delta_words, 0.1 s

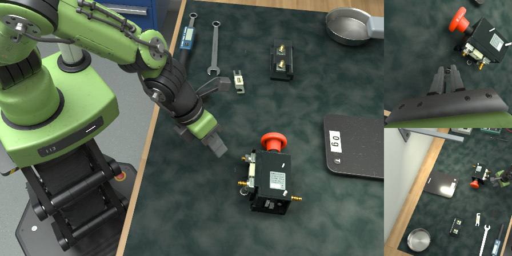R 57 709 472, 47 88 -7, 52 -34 -78, 16. Camera 1672, 0 80 59, 100 0 0

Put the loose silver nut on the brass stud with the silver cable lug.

R left 3 up 4 near 12 tipaway 4 cw 8 tipright 8 close 16
